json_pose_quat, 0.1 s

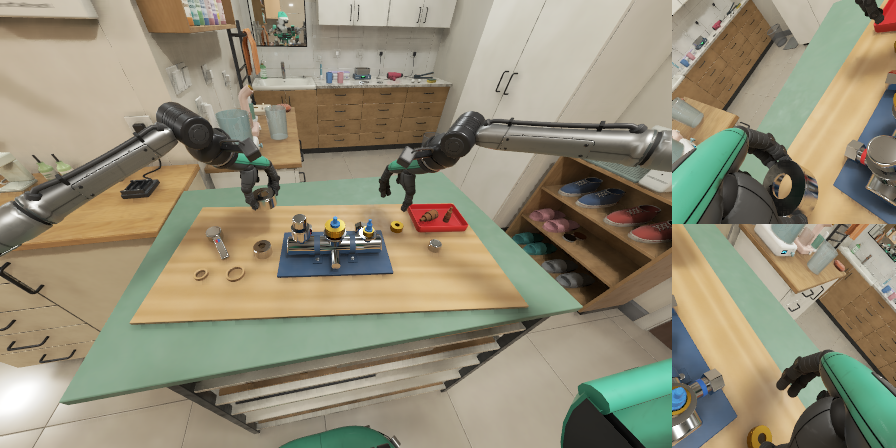R 557 -262 1002, 0 -1 -100, 95 30 0, 55, tips 15 12 124, 24 82 125, 6 82 125, -10 41 66, -21 39 59. L 595 62 1019, 0 -1 -100, -81 58 -1, 49, tips 15 -16 124, 24 -80 125, 6 -79 125, -10 -42 56, -22 -42 51. Base. Head -11 36. Camera 127 -18 1333, 73 -16 -67, -19 -98 2
{"right": {"position": [0.557, -0.262, 1.002], "rotation": [0.006, 0.593, 0.805, -0.004], "gripper": 0.055, "thumb": [0.015, 0.012, 0.124], "index": [0.024, 0.082, 0.125], "middle": [0.006, 0.082, 0.125], "ring": [-0.010, 0.041, 0.066], "little": [-0.021, 0.039, 0.059]}, "left": {"position": [0.595, 0.062, 1.019], "rotation": [0.000, 0.456, -0.890, 0.004], "gripper": 0.049, "thumb": [0.015, -0.016, 0.124], "index": [0.024, -0.080, 0.125], "middle": [0.006, -0.079, 0.125], "ring": [-0.010, -0.042, 0.056], "little": [-0.022, -0.042, 0.051]}, "base": [0.000, 0.000, 0.000], "head": [-0.197, 0.635]}

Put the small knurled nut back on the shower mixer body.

{"right": {"position": [0.565, -0.284, 0.972], "rotation": [0.004, 0.454, 0.891, 0.000], "index": [0.025, 0.082, 0.125], "little": [-0.022, 0.039, 0.060]}, "left": {"position": [0.579, 0.031, 1.039], "rotation": [0.002, 0.456, -0.890, 0.004], "gripper": 0.034, "thumb": [0.016, -0.033, 0.121], "index": [0.023, -0.070, 0.124], "middle": [0.006, -0.071, 0.123], "ring": [-0.010, -0.043, 0.056], "little": [-0.021, -0.041, 0.051]}}
